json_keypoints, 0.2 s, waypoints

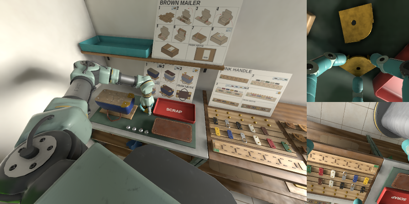R 330 -348 1117, 0 0 -100, 0 100 0, 142, tips 0 -82 147, 71 41 147, -71 41 147. L 480 316 828, 0 1 -100, 98 -18 -1, 43, tips 0 31 146, 26 -14 146, -24 -15 146. Base. Camera 95 40 1412, 59 35 -72, 50 -86 0
{"right": {"points": [329.8, -348.1, 1237.0, 330.0, -429.2, 1117.1, 330.0, -267.1, 1117.0], "thumb": [0.0, -81.8, 146.7], "index": [70.7, 40.8, 146.7], "middle": [-70.7, 40.8, 146.7]}, "left": {"points": [481.0, 315.0, 947.8, 511.5, 309.9, 827.6, 449.4, 321.5, 828.0], "thumb": [0.0, 30.7, 146.5], "index": [26.0, -14.5, 146.2], "middle": [-24.3, -14.5, 146.2]}, "base": [0.0, 0.0, 0.000]}

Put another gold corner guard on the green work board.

{"right": {"points": [329.7, -347.7, 1237.2, 329.6, -428.8, 1117.3, 329.6, -266.7, 1117.1]}, "left": {"points": [480.7, 315.1, 944.8, 504.4, 311.4, 824.8, 456.6, 320.2, 824.9], "thumb": [0.0, 20.8, 143.5], "index": [13.7, -7.3, 141.9], "middle": [-13.8, -8.5, 141.8]}, "base": [0.0, -0.5, 0.000]}
